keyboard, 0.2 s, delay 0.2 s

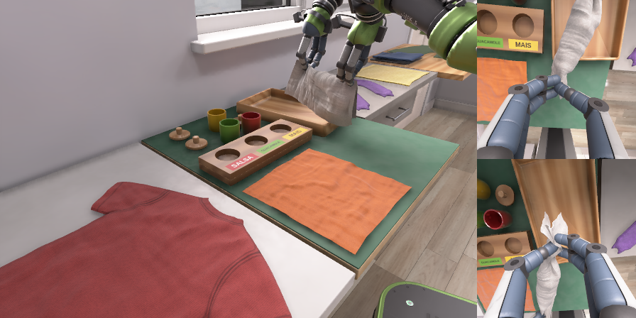R 192 212 902, -13 98 13, 73 1 68, 0, tips 0 -6 142, 12 5 144, -12 5 145. L 264 212 753, -15 98 15, 72 0 69, 0, tips 0 5 142, 12 -3 144, -12 -4 145. Base. Camera 1173, -1 50 87, 100 3 0

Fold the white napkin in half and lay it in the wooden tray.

R> a25 w13 i1 q2 j1 L> a16 f1 w17 i1 j1
